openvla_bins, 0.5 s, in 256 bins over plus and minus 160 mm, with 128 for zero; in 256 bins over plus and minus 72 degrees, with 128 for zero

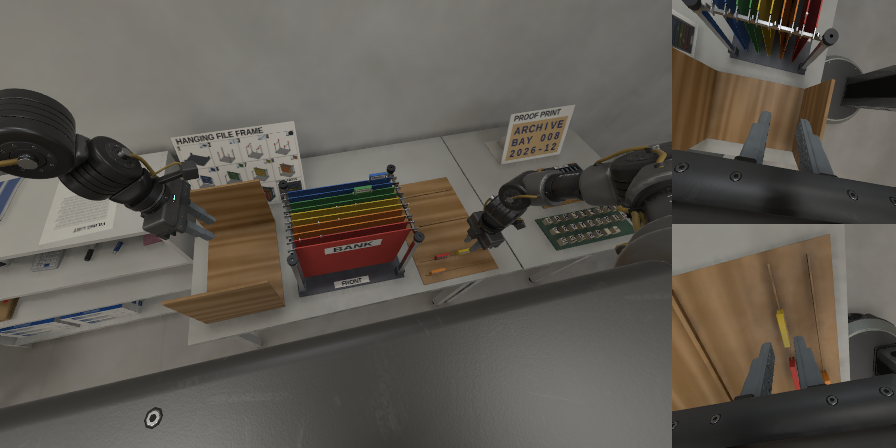R 455 67 873, 0 52 86, 22 83 -51, 24. L -277 7 559, 34 43 84, 19 84 -50, 31. Base. Head -12 59. Camera 859, 0 -51 -86

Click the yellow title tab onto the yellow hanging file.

130 136 140 128 128 128 55 128 128 128 128 128 128 71 128 128 128 128 128
